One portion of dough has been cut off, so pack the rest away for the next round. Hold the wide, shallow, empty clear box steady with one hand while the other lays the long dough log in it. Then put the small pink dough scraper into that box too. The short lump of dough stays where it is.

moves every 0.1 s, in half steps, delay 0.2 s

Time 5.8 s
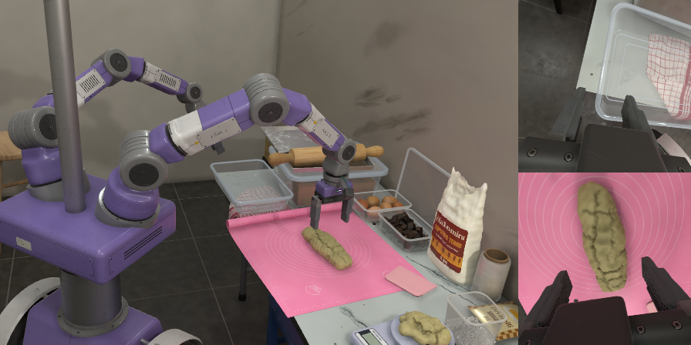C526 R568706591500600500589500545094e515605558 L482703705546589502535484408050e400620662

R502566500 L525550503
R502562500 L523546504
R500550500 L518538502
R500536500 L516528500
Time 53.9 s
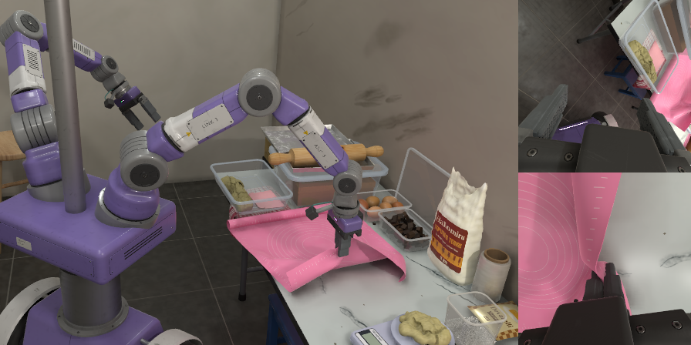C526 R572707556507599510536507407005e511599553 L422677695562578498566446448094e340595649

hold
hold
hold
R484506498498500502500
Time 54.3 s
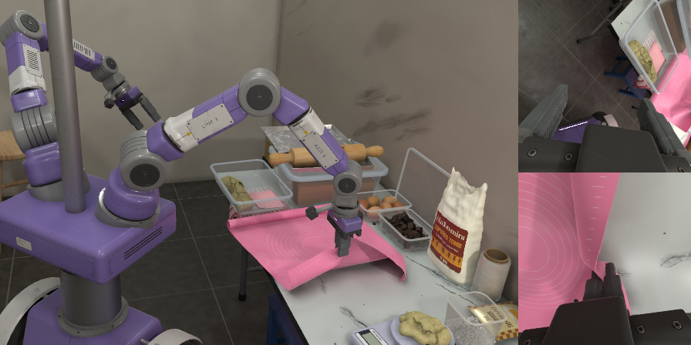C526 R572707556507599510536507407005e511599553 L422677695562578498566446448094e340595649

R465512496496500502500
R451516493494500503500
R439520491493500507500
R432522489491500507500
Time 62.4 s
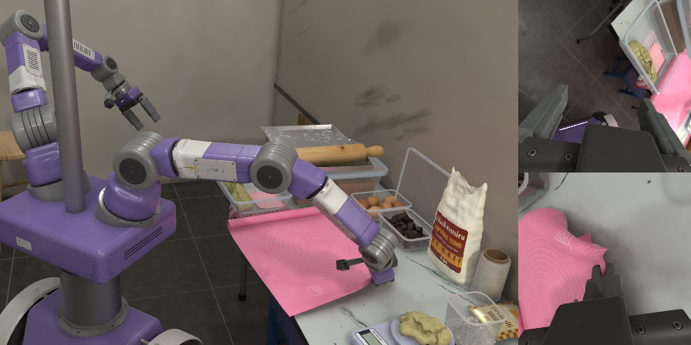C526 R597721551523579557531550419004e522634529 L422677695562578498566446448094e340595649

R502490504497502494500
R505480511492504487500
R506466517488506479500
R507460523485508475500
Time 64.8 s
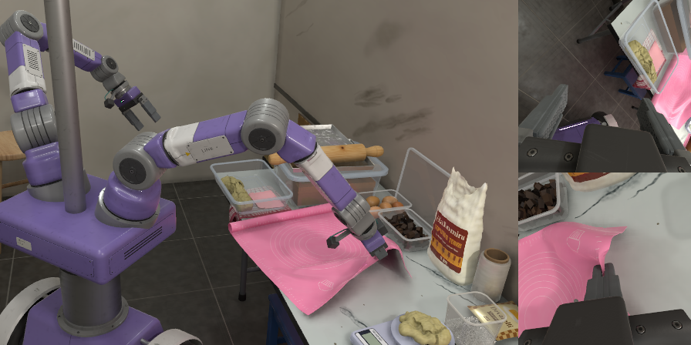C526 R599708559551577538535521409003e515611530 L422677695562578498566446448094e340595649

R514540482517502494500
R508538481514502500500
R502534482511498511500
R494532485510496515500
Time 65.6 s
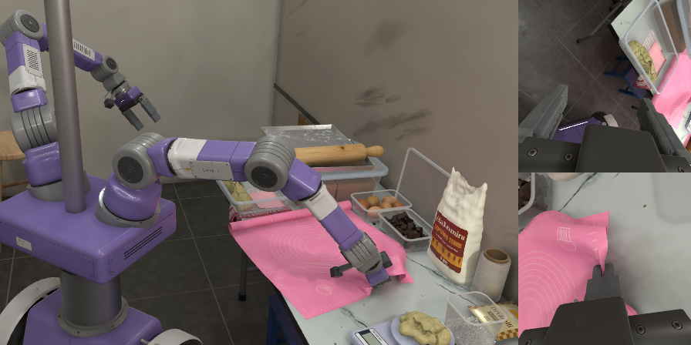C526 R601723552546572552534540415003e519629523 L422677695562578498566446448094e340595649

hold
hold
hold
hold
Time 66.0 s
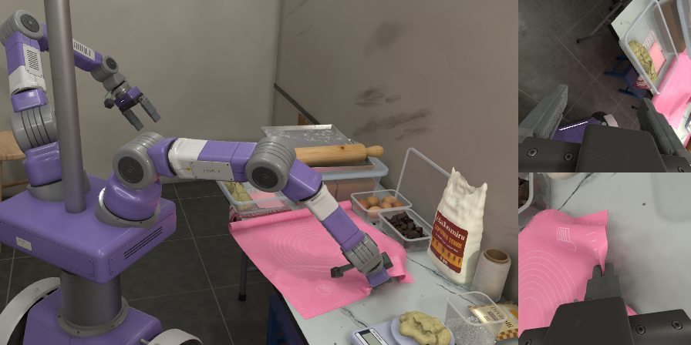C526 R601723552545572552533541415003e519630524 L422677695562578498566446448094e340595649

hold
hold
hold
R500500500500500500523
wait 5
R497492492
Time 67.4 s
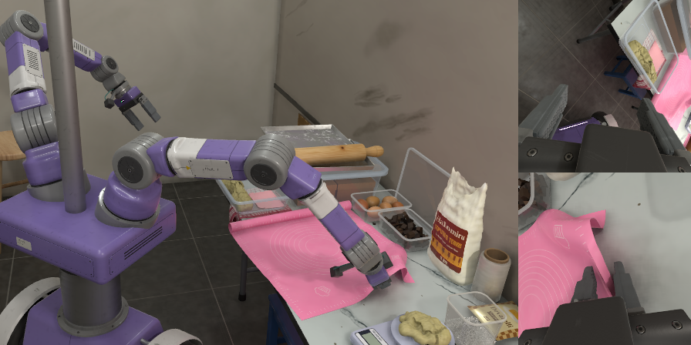C526 R600720549545573552533541415026e518628523 L422677695562578498566446448094e340595649

R454428469483494510540
R445416476475492513540
R443414478475492513540
R450426483479494512529
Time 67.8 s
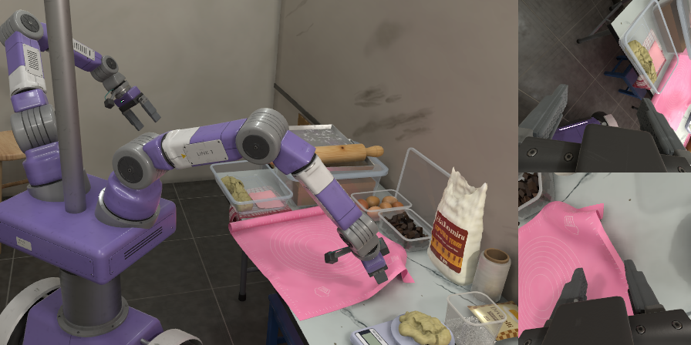C526 R591706541539580546533535412059e514614523 L422677695562578498566446448094e340595649

R462446488485496510500
R479468492491496505500
hold
hold
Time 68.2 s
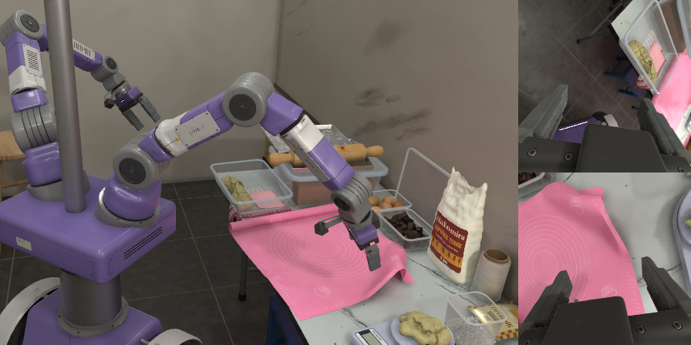C526 R582692538531588536534525409094e505596530 L422677695562578498566446448094e340595649

R500500502500500502500
hold
hold
R515510504504500498462
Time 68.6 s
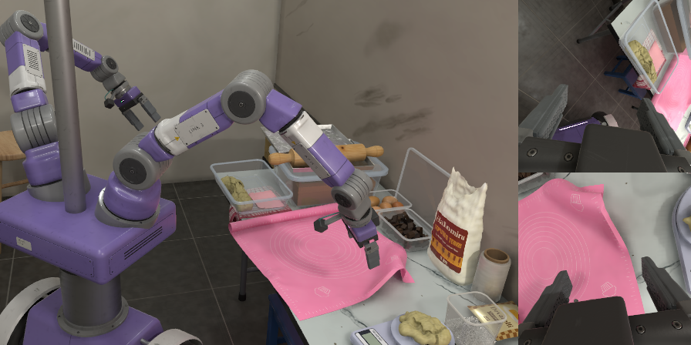C526 R581691538530589535535524410094e505595530 L422677695562578498566446448094e340595649

R530522513508502497500
R545536521514504498500
R559546528518504496500
R568552529521504494500
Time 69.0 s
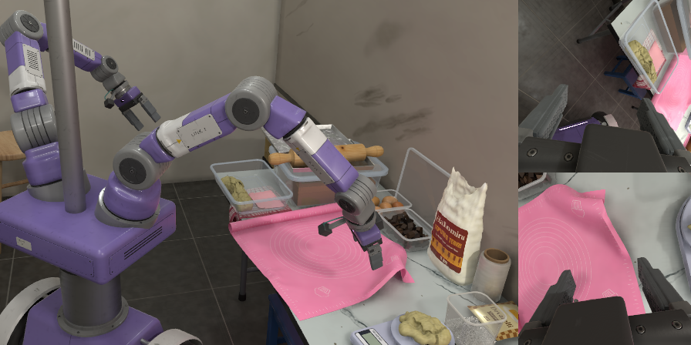C526 R586694540531587539534528410077e507598530 L422677695562578498566446448094e340595649

R568552531521506494500
R562548529522506496500
R556542532519504494500
R542532530513504494500
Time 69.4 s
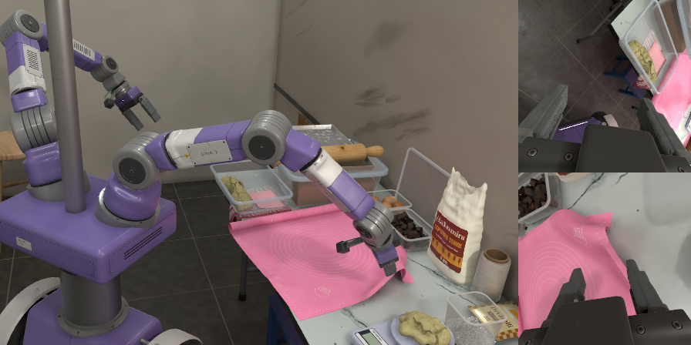C526 R600706546535579551532541415056e516616527 L422677695562578498566446448094e340595649

R526522531
R514516533
R508516533500500500500
R506514534
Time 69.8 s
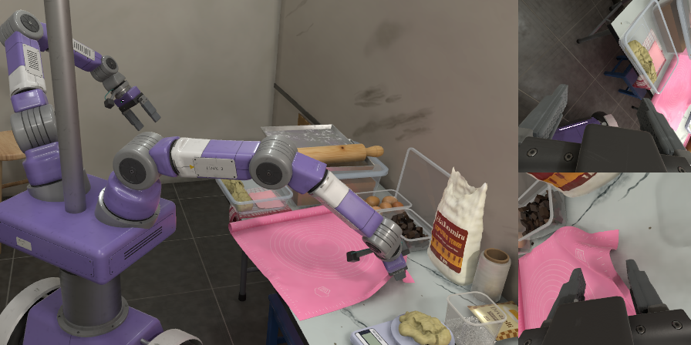C526 R608712553538573556532547417056e521631529 L422677695562578498566446448094e340595649

R503512528500500500460
R502504516500500500460
R502498504500500500460
hold
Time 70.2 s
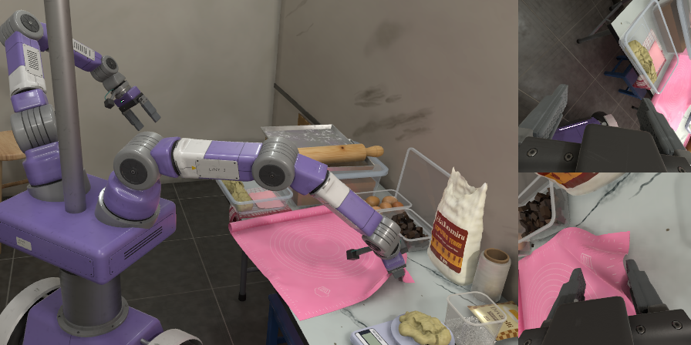C526 R609715560538573556532547418056e522634532 L422677695562578498566446448094e340595649

R502500498500500500460
hold
hold
hold
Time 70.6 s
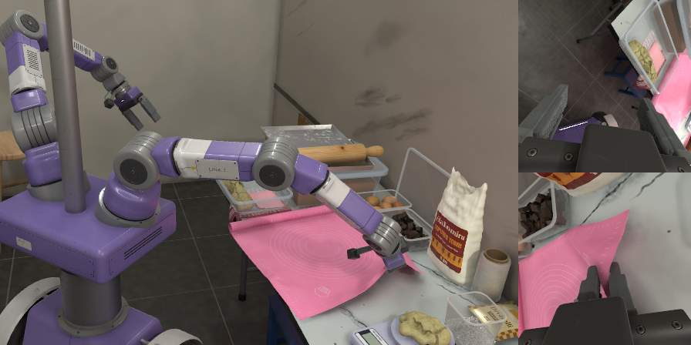C526 R609715560538573556532547418016e523634532 L422677695562578498566446448094e340595649

hold
hold
R500494504497502492500
R501486508492504485500
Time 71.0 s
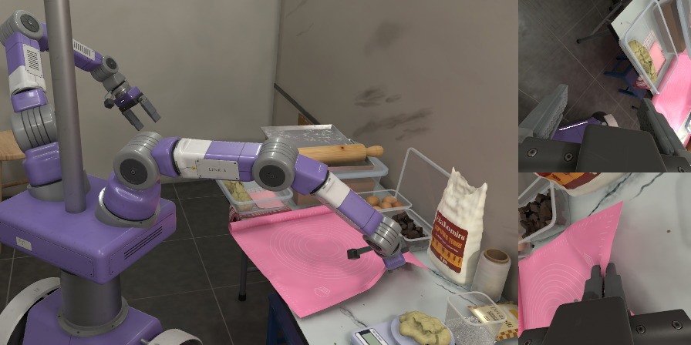C526 R609715559538573556532547418007e523634532 L422677695562578498566446448094e340595649

R503474512488506479500
R504470514485508475500
R501476512485508477500
R499484508490504483500
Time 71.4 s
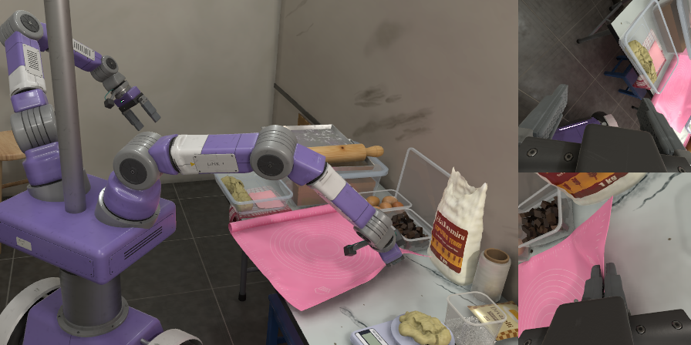C526 R610711562549572550534537414007e521626531 L422677695562578498566446448094e340595649

R499490506495502492500
R500496502
hold
hold
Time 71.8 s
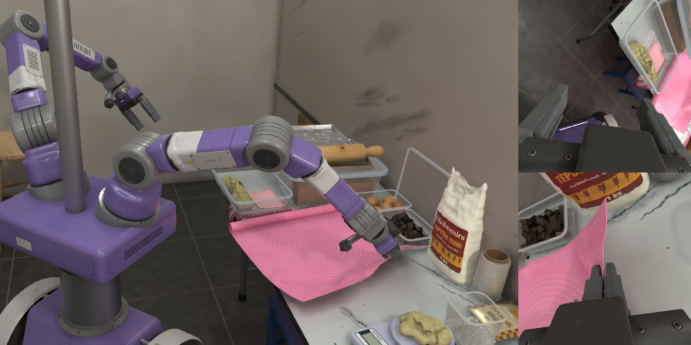C526 R610708563557569543535528410006e518620528 L422677695562578498566446448094e340595649

hold
hold
hold
hold
hold
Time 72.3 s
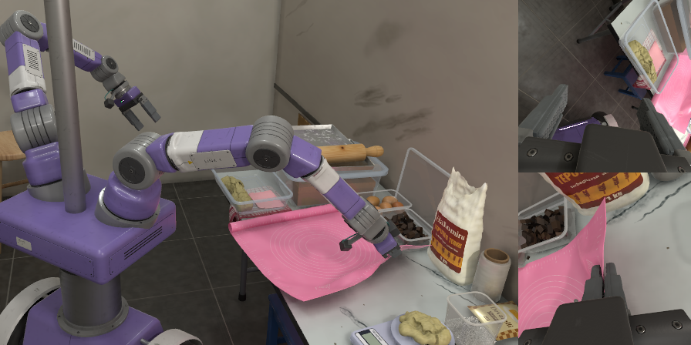C526 R610708563557569543534528410006e518620528 L422677695562578498566446448094e340595649

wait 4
R501514494
R503530490502500502500
R504540485504500504500
R506544483504498504500
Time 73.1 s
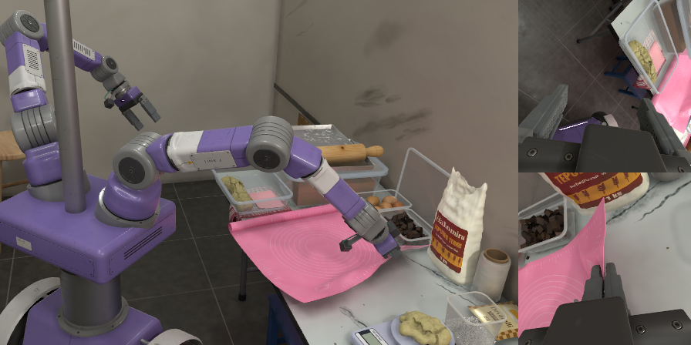C526 R610709563557569543534528410006e518621528 L422677695562578498566446448094e340595649

R504540483505498506500
R504534485507500507500
R503530488507500507500
R503528490505498508519
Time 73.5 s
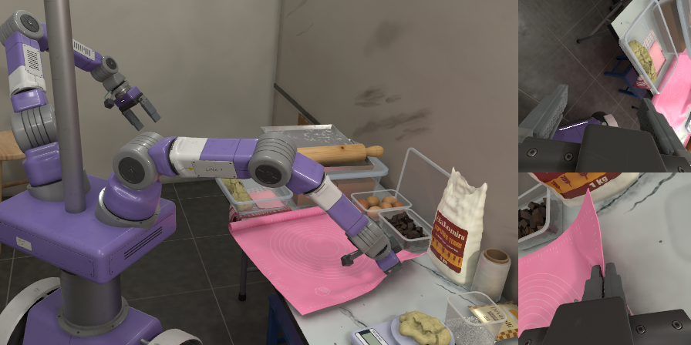C526 R611718559555570546534532412006e521630527 L422677695562578498566446448094e340595649

R501516494
hold
hold
hold
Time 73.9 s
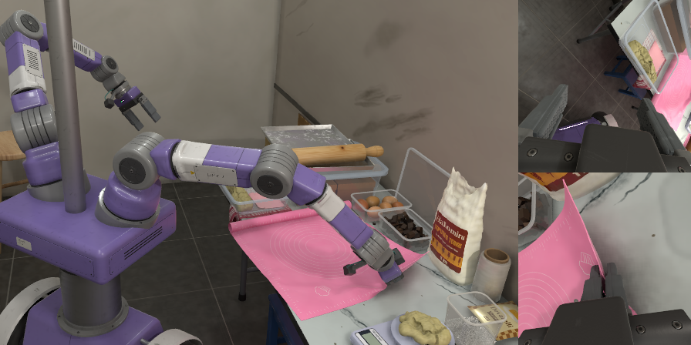C526 R611723557551570550534537413016e522637529 L422677695562578498566446448094e340595649

R502500500502500500500
hold
R500500500500500500500
hold
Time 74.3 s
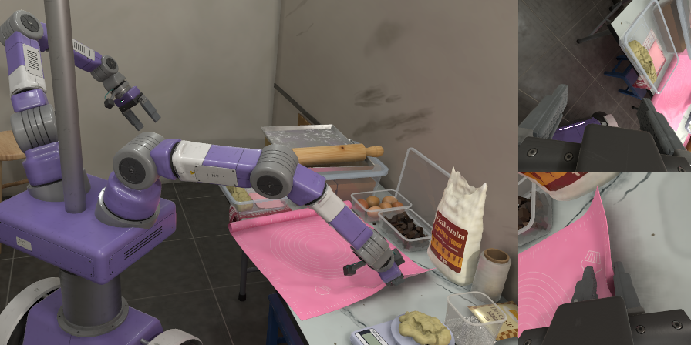C526 R612723557551570550533537414025e522637528 L422677695562578498566446448094e340595649

R500498498
R496490486
R491480473498500502500
R486468461498498504500
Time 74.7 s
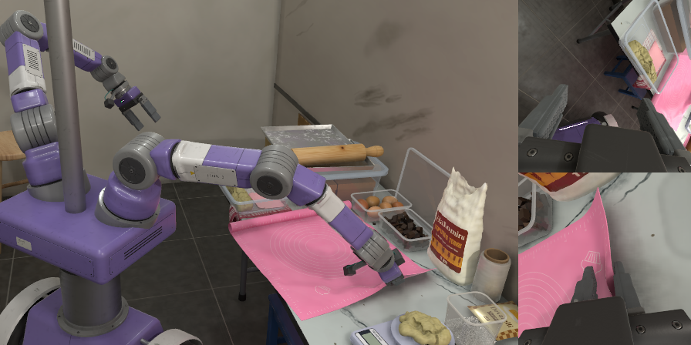C526 R612723557551570550534537414025e522637528 L422677695562578498566446448094e340595649

R479458456499498506540
R465448460493496507540
R452438467485494510540
R443426472479494514540
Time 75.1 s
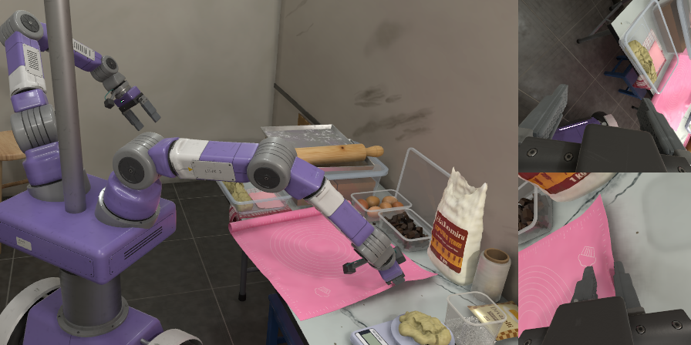C526 R608716549548572550533537413025e520630525 L422677695562578498566446448094e340595649

R435418475478494517540
R433418473479494514540
R439426477481494514534
R456446483485494512500
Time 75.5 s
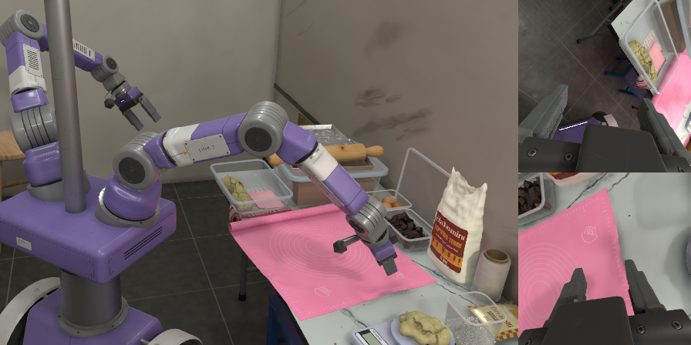C526 R596701542540582541534528410060e513608528 L422677695562578498566446448094e340595649

R471466489491496507500
R485484494
hold
hold
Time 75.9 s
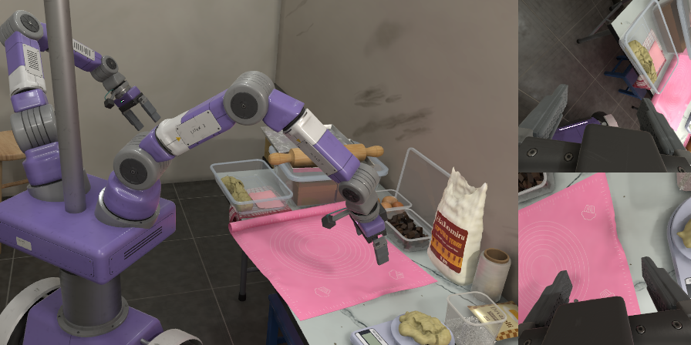C526 R586688538532589533535521409094e505595532 L422677695562578498566446448094e340595649

R500500502
hold
hold
hold
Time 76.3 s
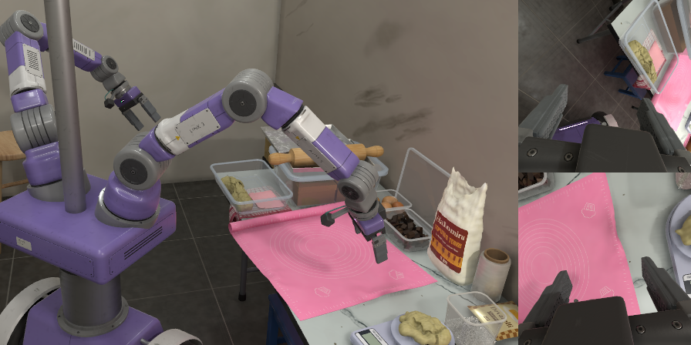C526 R585687538531589532535521409094e505595532 L422677695562578498566446448094e340595649

hold
hold
hold
hold
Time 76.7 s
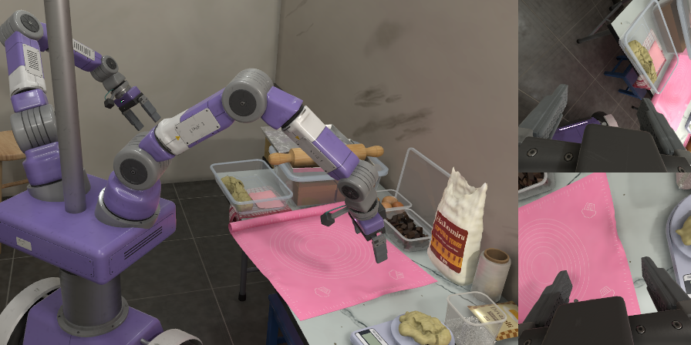C526 R585687538531589532535521409094e505595532 L422677695562578498566446448094e340595649

hold
hold
hold
hold
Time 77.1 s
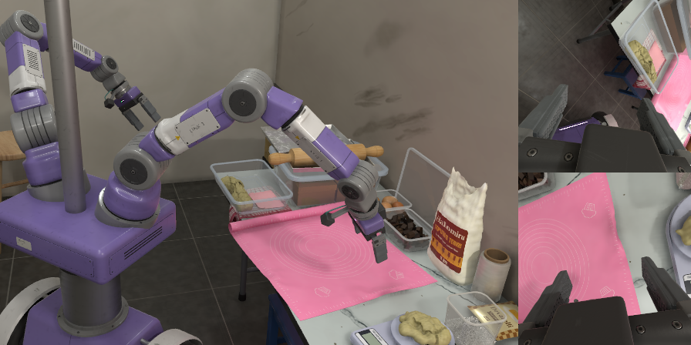C526 R585687538531589532535521409094e505595532 L422677695562578498566446448094e340595649

done
